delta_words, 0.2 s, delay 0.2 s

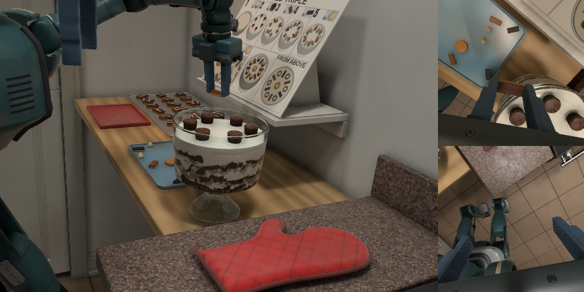R -171 93 582, 0 100 1, 10 1 -99, 110. L 14 239 1023, 9 99 10, 77 0 -64, 34. Camera 487, 2 35 94, 100 -7 0

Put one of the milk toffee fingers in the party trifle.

R right 0 tipaway 0 L right 34 up 13 near 94 ccw 4 close 3
